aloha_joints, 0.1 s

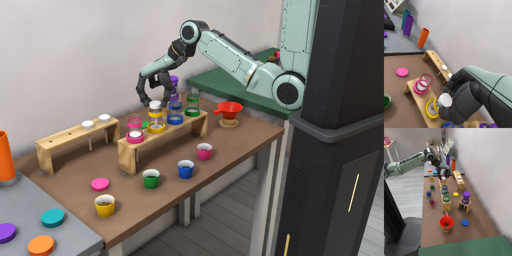R joints -19 -10 121 13 -76 -20, 443 190 210, 0 0 -100, 77 64 0, 36, tips 20 27 148, 31 81 150, 8 82 149, -13 52 67. Torso joints 825. Camera -603 738 733, 74 -49 -47, -54 -84 2
[-0.331, -0.179, 2.118, 0.223, -1.329, -0.351, 0.31, 0.020, 0.027, 0.148, 0.031, 0.081, 0.150, 0.008, 0.082, 0.149, -0.013, 0.052, 0.067, 0.825]

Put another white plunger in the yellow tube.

[-0.336, -0.156, 2.141, 0.218, -1.372, -0.336, 0.48, 0.020, 0.017, 0.149, 0.031, 0.094, 0.150, 0.008, 0.094, 0.150, -0.013, 0.050, 0.073, 0.825]
